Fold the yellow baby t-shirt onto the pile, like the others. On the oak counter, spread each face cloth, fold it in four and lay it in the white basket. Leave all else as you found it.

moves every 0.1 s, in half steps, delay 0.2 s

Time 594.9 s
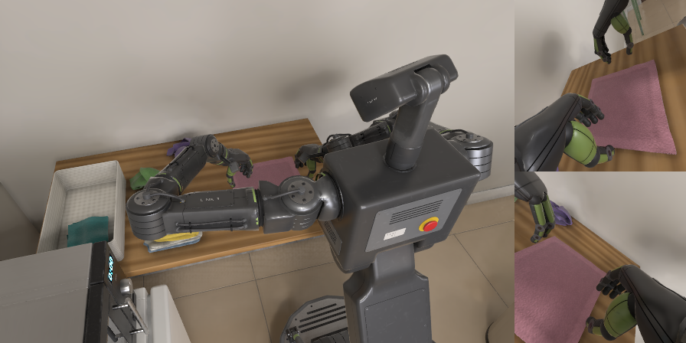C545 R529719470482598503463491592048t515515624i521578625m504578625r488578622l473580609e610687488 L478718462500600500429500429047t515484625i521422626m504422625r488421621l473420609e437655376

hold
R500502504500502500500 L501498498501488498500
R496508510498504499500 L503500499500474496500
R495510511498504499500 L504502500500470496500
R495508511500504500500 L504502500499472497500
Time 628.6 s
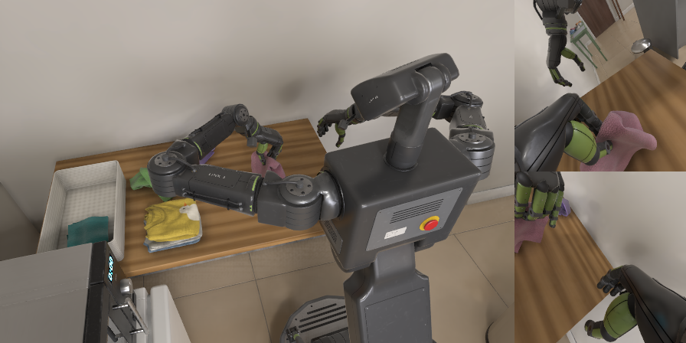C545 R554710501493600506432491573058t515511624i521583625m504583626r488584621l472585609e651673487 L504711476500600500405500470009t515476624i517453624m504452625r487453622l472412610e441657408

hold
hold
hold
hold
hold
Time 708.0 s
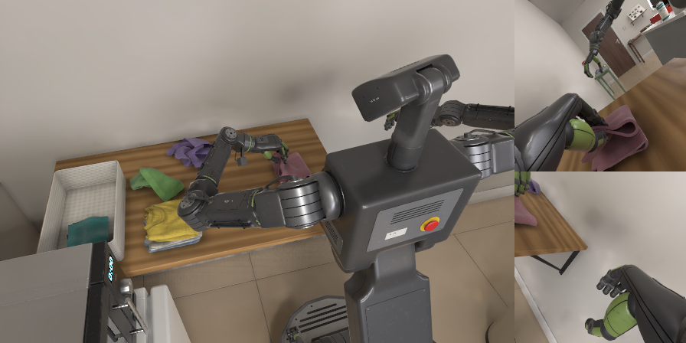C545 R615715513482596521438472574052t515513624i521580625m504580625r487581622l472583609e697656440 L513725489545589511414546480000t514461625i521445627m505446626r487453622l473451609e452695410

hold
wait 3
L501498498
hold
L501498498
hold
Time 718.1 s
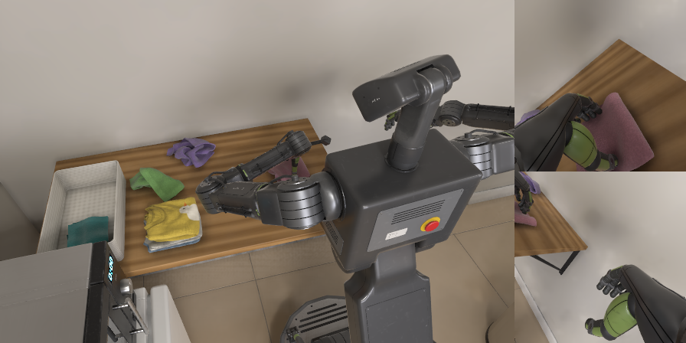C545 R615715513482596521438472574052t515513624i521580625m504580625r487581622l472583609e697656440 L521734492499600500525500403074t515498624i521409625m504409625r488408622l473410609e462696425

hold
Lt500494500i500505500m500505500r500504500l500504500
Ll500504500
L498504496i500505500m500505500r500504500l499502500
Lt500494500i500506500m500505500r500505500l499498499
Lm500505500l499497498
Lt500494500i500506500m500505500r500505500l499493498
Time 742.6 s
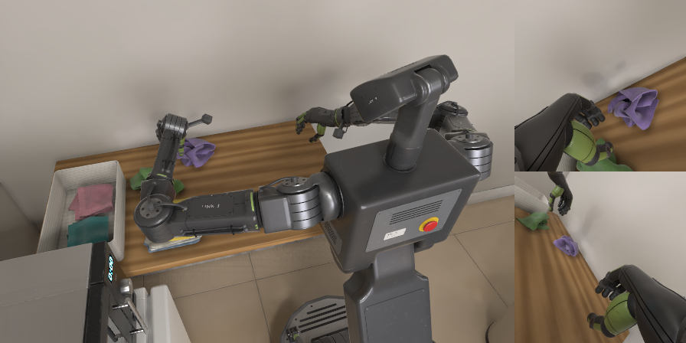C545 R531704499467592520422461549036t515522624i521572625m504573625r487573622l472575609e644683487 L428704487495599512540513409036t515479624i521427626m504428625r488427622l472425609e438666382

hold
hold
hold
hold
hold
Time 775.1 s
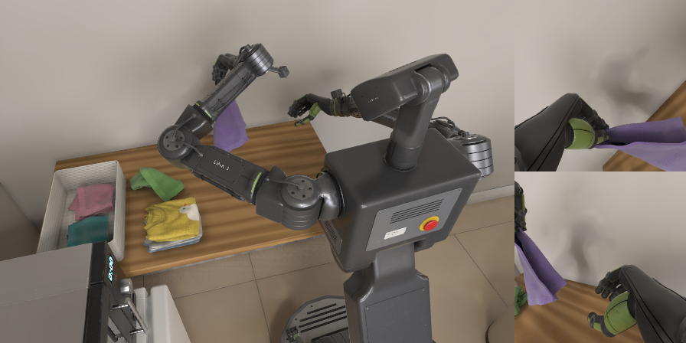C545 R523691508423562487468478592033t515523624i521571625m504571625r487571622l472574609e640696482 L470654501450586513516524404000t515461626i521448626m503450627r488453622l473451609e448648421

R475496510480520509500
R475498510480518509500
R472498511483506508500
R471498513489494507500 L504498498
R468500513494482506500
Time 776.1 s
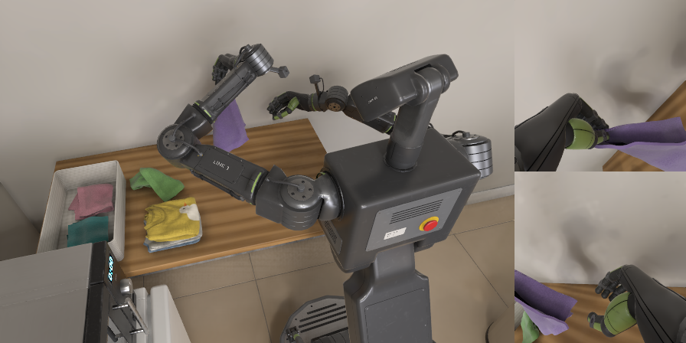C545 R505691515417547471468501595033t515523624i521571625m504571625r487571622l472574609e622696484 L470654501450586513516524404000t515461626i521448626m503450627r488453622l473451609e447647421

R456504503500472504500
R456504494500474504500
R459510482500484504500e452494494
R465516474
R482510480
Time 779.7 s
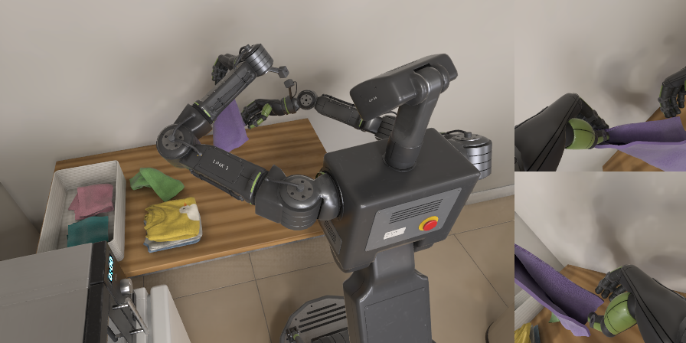C545 R482697511426542447442500581033t515523624i521571625m504571625r487571622l472574609e601691484 L470654501450586513516524404000t515461626i521448626m503450627r488453622l473451609e447647421

R493502496
hold
R504496498
hold
hold
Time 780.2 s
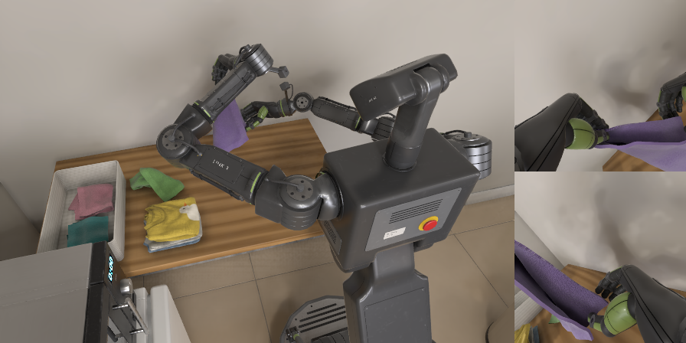C545 R479699510426542447442500581033t515523624i521571625m504571625r487571622l472574609e598691483 L470654501450586513516524404000t515461626i521448626m503450627r488453622l473451609e447647421

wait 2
Rt500504500i500496500m500495500r500495500l500495500
hold
Rt500504500i500496500m500495500r500495500l500495500
Rt500503500i500496500m500495500r500495500l500495500
Rt500503500i500496500m500495500r500495500l500495500
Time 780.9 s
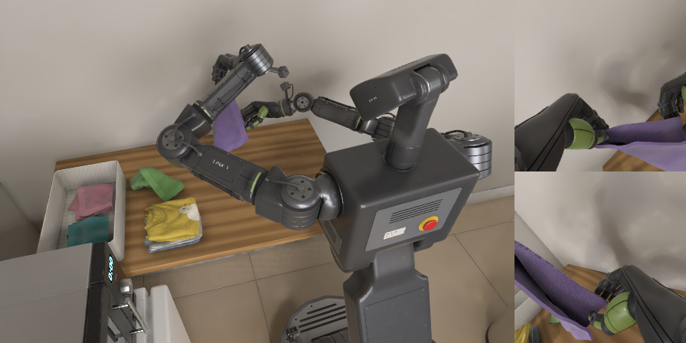C545 R480699510426542447442500581027t515525624i521568625m504567625r487568622l472570609e598691483 L470654501450586513516524404000t515461626i521448626m503450627r488453622l473451609e447647421

Rt500503500i500496500m500495500r500495500l500495500
Rt500504500i500496500m500495500r500495500l500495500
Ri500496500m500495500r500495500l500495500
Rt499504500i500496500m500495500r500495500l501495500
Rt499504500i500496500m500495500r500495500l501495500
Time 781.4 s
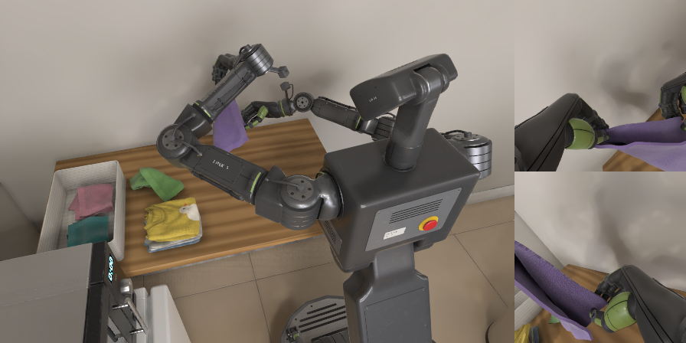C545 R480699510426542447442500581015t516531624i521562625m504559625r487559622l472562609e598691483 L470654501450586513516524404000t515461626i521448626m503450627r488453622l473451609e447647421

Rt500504500i500496500m500495500r500495500l500495500
Rt500504500i500495500m500495500r500495500l500495500
Rt500504500i500495500m500495500r500494500l500495500
Rt500504500i500495500m500495500r500495500l500495500
Rt500506500i500494500l500496500
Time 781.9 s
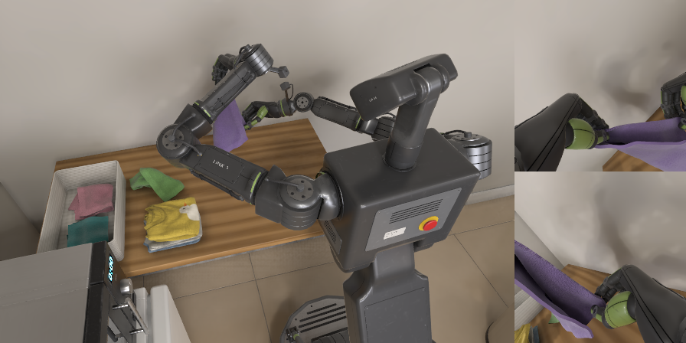C545 R480699510426542447442500581002t515536624i521555625m504551626r487551622l472554609e598691483 L470654501450586513516524404000t515461626i521448626m503450627r488453622l473451609e447647421

Rt500507500i500494499
Rt500505499i500495499
Rt501513496i499492497m500495497
Rt502521492i498488495m501493496
Rt503526489i498486494m501492495
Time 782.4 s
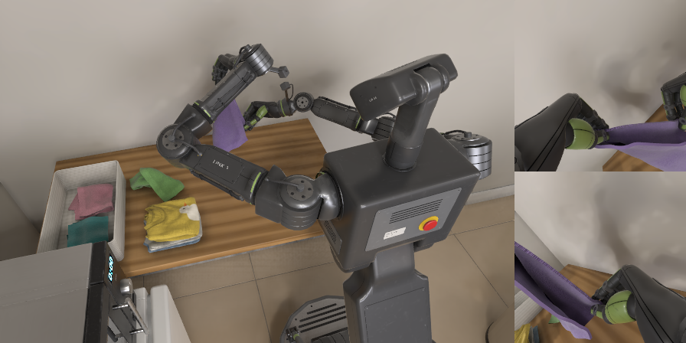C545 R480699510426542447442500581001t514536626i522553626m504550627r487547622l472549609e598691483 L470654501450586513516524404000t515461626i521448626m503450627r488453622l473451609e447647421

Rt503526490
R504496498
hold
hold
R502494497
hold
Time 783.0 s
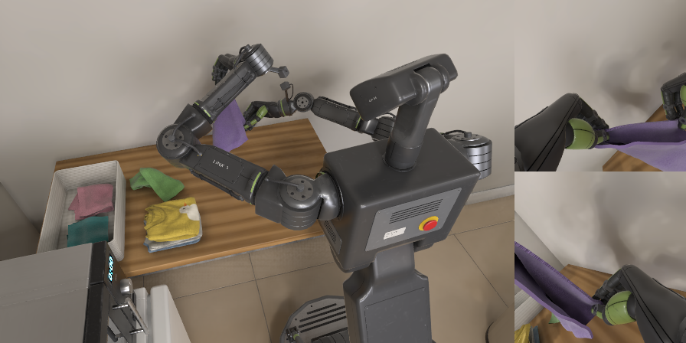C545 R480699510426542447442500581000t514537625i521553626m504549626r487547622l472549609e598691483 L470654501450586513516524404000t515461626i521448626m503450627r488453622l473451609e447647421

hold
hold
R504496498
hold
R503496499
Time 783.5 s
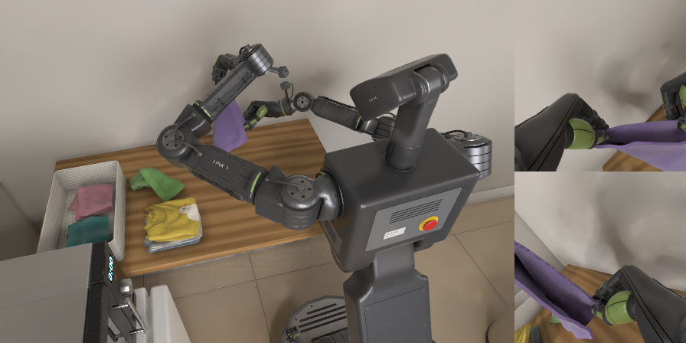C545 R480698510426542447442500581000t514537625i521553626m504549626r487547622l472549609e598691483 L470654501450586513516524404000t515461626i521448626m503450627r488453622l473451609e447647421

hold
R504494498
hold
hold
hold
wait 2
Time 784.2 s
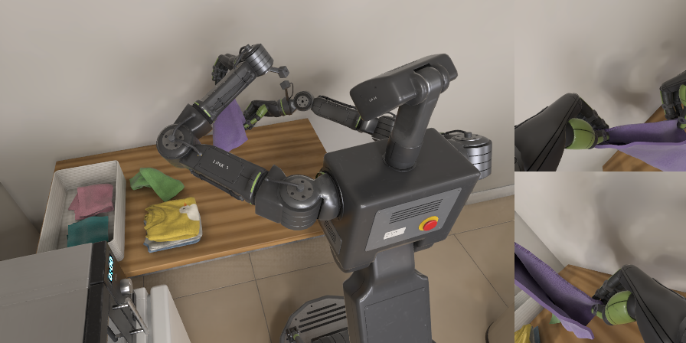C545 R480698510426542447442500581000t514537625i521553626m504549626r487547622l472549609e598691483 L470654501450586513516524404000t515461626i521448626m503450627r488453622l473451609e447647421

R518490504507502497500 L504498500499502494500
R534484509514502492500 L505500503500504488500
R541482513515502491500 L505502503501506487500
R541480513515502491500 L505502503501506484500
R540480511517502492500 L505502503501506484500
R539480510517502492500 L505502503501506487500
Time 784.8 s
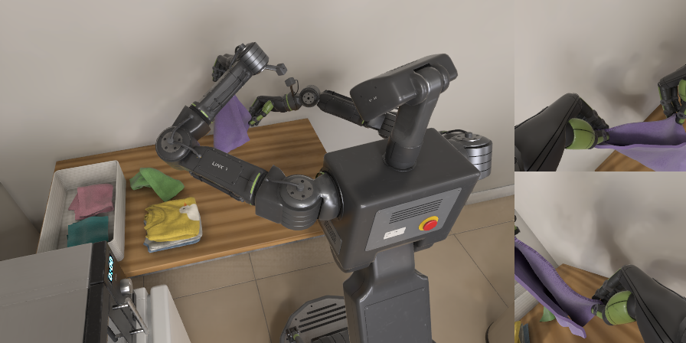C545 R486695513428551453443496582000t514537625i521553626m504549626r487547622l472549609e604689486 L471655502458589515515523404000t515461626i521448626m503450627r488453622l473451609e447648420

R539478510513502490500 L505504503501504487500
R538478511515502488500e526470516 L504506505499504486500
R538478511514502485500 L506506506499506486500
R539476510512502484500 L509506505499506486500
R539476510512502484500 L507506504501506487500
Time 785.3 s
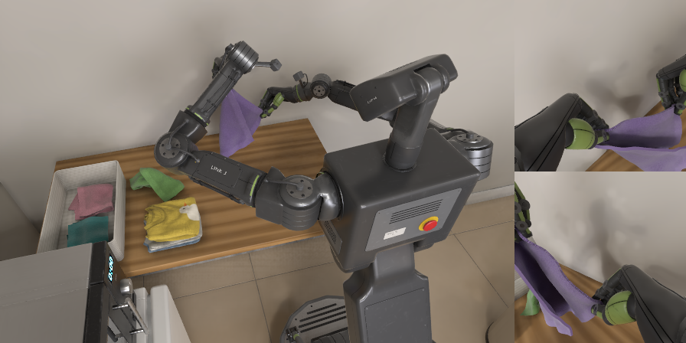C545 R496691517433565463444489582000t514537625i521553626m504549626r487547622l472549609e613683490 L472657503472595516513521403000t515461626i521448626m503450627r488453622l473451609e446650418

R537476509512502484500 L507508507501506487500
R535474508513504482500 L507508507499506486500
R536474510513504482500 L507510507499506486500
R534474509512502484500 L507510507499506486500
R534472509512502484500 L509510508499506486500
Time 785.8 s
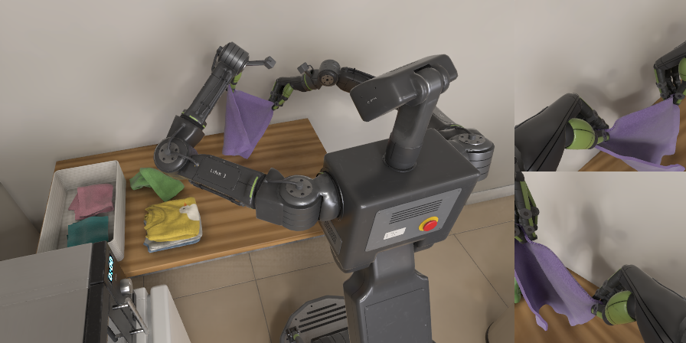C545 R506685520444578473445489583000t514537625i521553626m504549626r487547622l472549609e618674493 L474660506486598517510519402000t515461626i521448626m503450627r488453622l473451609e445653417

R534470507514504481500m501492496 L511510509499506486500
R531470507515504479500 L512512507500504488500
R529468506515504479500 L511514509500504488500
R529466506515504479500 L511512509497506489500
R529464506515504479500e497450501 L511512509497504489500
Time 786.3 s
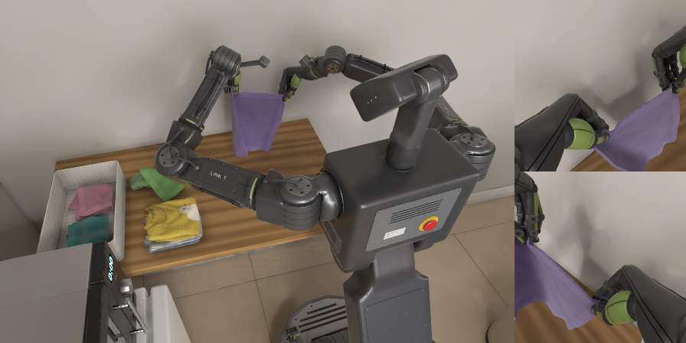C545 R515678523458590486445488583000t514537625i521553626m504549626r487547622l472549609e621665494 L476664508500599517508517402000t515461626i521448626m503450627r488453622l473451609e445657417

R526464507515504479500 L512514512499504490500
R526462507515506479500 L512514512499504490500
R523464505515506479500 L511514509499504490500
R516476501508502486500 L507508504499502494500
hold
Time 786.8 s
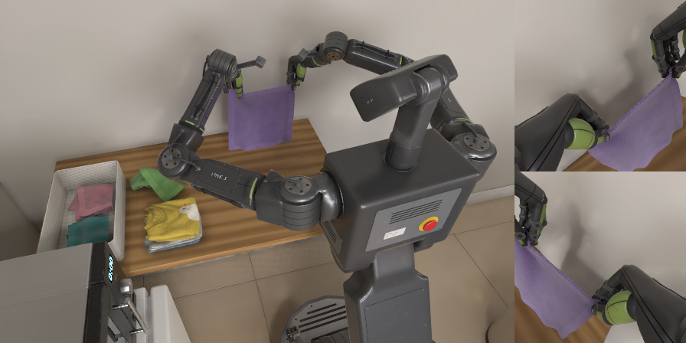C545 R522670526475597500446486583000t514537625i521553626m504549626r487547622l472549609e620652494 L479668511510598515505515401000t515461626i521448626m503450627r488453622l473451609e446660419

hold
hold
hold
hold
hold
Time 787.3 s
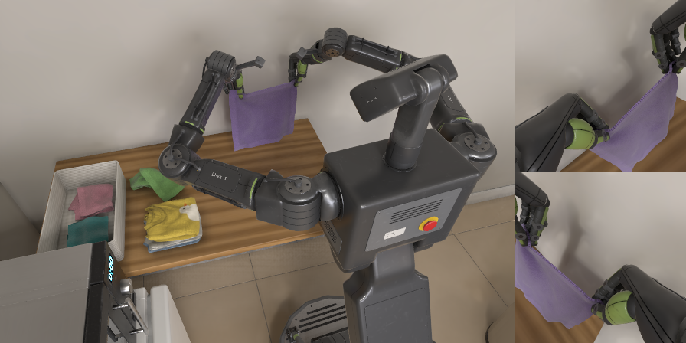C545 R523668526481598504446487583000t514537625i521553626m504549626r487547622l472549609e619649494 L480669512513598515505514401000t515461626i521448626m503450627r488453622l473451609e446661419

hold
hold
hold
hold
hold
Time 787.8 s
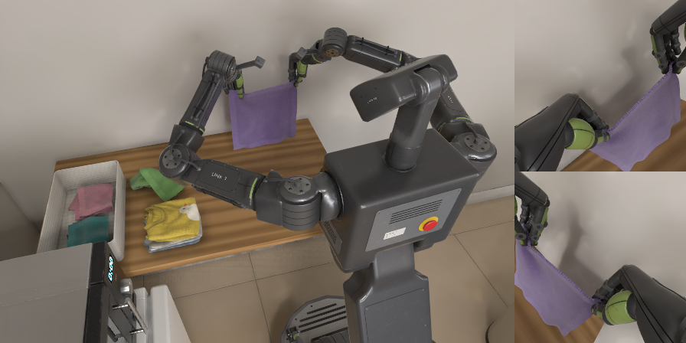C545 R523668526481598504446487583000t514537625i521553626m504549626r487547622l472549609e619649494 L480669512513598515505514401000t515461626i521448626m503450627r488453622l473451609e446661419

hold
hold
hold
hold
hold
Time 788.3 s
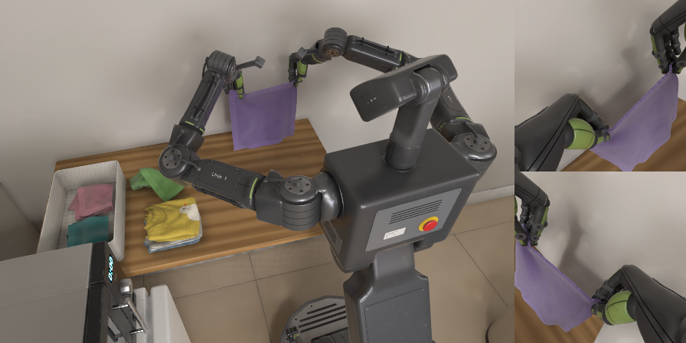C545 R523668526481598504446487583000t514537625i521553626m504549626r487547622l472549609e619649494 L480669512513598515505514401000t515461626i521448626m503450627r488453622l473451609e446661419

hold
hold
hold
hold
hold
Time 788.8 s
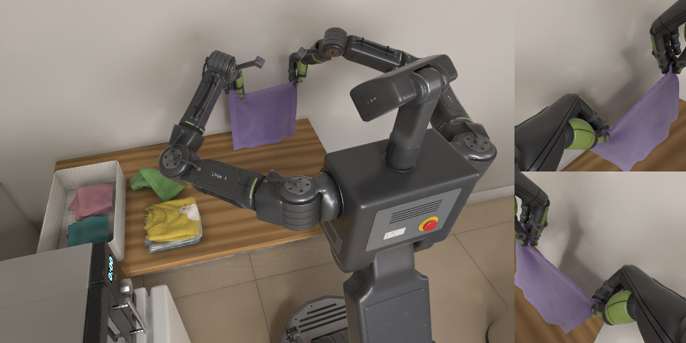C545 R523668526481598504446487583000t514537625i521553626m504549626r487547622l472549609e619649494 L480669512513598515505514401000t515461626i521448626m503450627r488453622l473451609e446661419

hold
hold
hold
hold
hold
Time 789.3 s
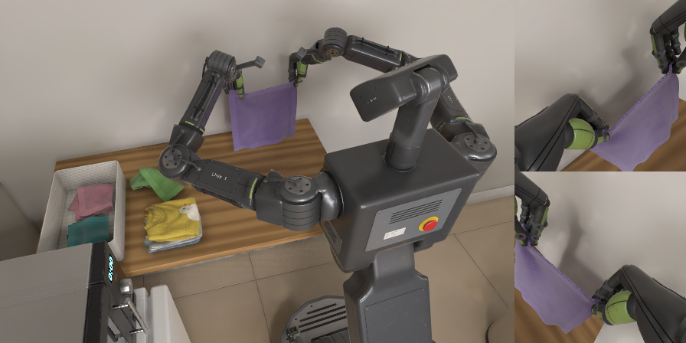C545 R523668526481598504446487583000t514537625i521553626m504549626r487547622l472549609e619649494 L480669512513598515505514401000t515461626i521448626m503450627r488453622l473451609e446661419

hold
hold
hold
hold
hold
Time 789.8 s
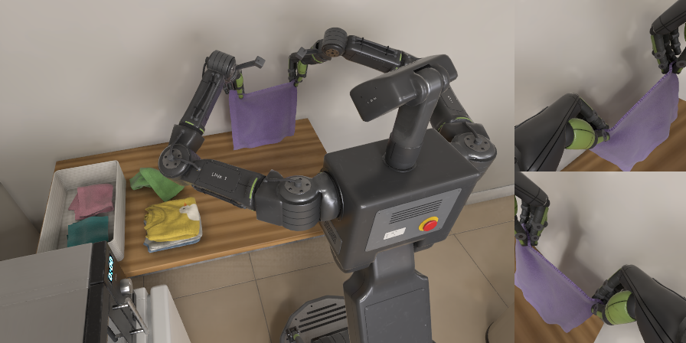C545 R523668526481598504446487583000t514537625i521553626m504549626r487547622l472549609e619649494 L480669512513598515505514401000t515461626i521448626m503450627r488453622l473451609e446661419

hold
hold
hold
hold
hold
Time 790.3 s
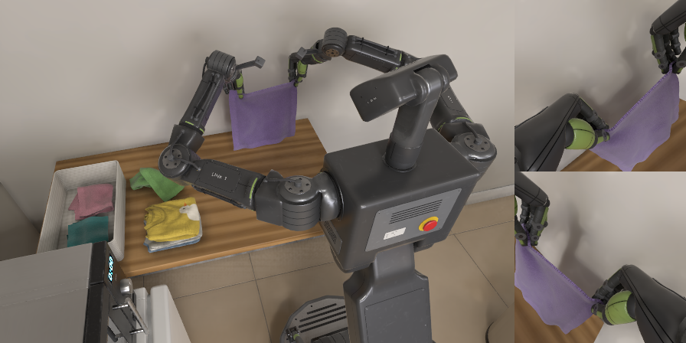C545 R523668526481598504446487583000t514537625i521553626m504549626r487547622l472549609e619649494 L480669512513598515505514401000t515461626i521448626m503450627r488453622l473451609e446661419

R502500504 L500498500
R497510520 L494508517
R495520535 L487518532
R495526532502500501500 L488526530
R497530520 L494530517502500501500
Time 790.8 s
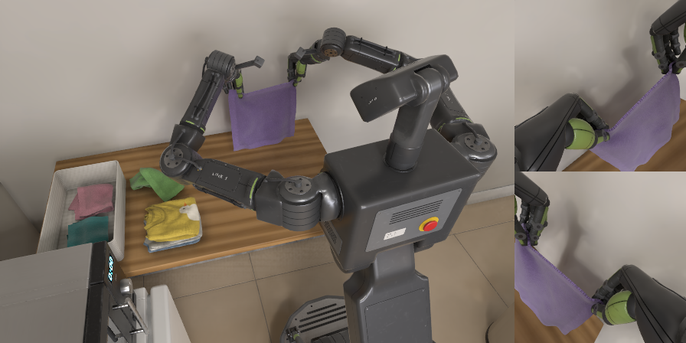C545 R523669529481598504446487583000t514537625i521553626m504549626r487547622l472549609e618649494 L479670515513598514505514401000t515461626i521448626m503450627r488453622l473451609e446661420

R504534500503500502500 L498532499503500502500e494512487
R508538486504500505500 L502536485506500501500
R511538478504500505500 L505536477506500501500
R513538480505498503500 L506536475506500501500
R512536477505496503500 L507532474506502501500
